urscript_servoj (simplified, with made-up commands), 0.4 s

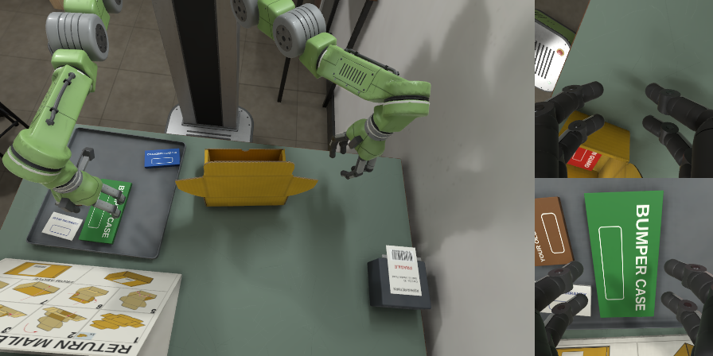R joints -7 15 65 20 44 -125 -36, 603 -134 60, 1 0 -100, 5 100 0, 77, tips 19 -46 147, 18 47 147, -18 47 147, -18 -47 146. L joints 41 1 89 20 126 149 -69, 442 473 124, 2 -14 -99, 86 51 -6, 39, tips 18 28 147, 18 -28 147, -18 -28 147, -18 28 146. Torso joints 677. Base. Camera 825 229 808, -41 6 -91, -7 99 10
right: servoj([-0.1214, 0.2700, 1.1409, 0.3526, 0.7642, -2.1848, -0.6362])
right: rq_move(99)
right: set_thumb([0.019, -0.046, 0.147])
right: set_index([0.018, 0.047, 0.147])
right: set_middle([-0.018, 0.047, 0.147])
right: set_ring([-0.018, -0.047, 0.146])
left: servoj([0.7191, 0.0145, 1.5453, 0.3419, 2.2040, 2.6056, -1.1997])
left: rq_move(175)
left: set_thumb([0.018, 0.028, 0.147])
left: set_index([0.018, -0.028, 0.147])
left: set_middle([-0.018, -0.028, 0.147])
left: set_ring([-0.018, 0.028, 0.146])
set_torso([0.677])
set_base([0.000, 0.000, 0.0000])

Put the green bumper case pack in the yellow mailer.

right: servoj([-0.1251, 0.2334, 1.0967, 0.3914, 0.7246, -2.1070, -0.6775])
right: rq_move(100)
right: set_ring([-0.018, -0.047, 0.147])
left: rq_move(174)
set_base([0.000, 0.000, -0.0002])
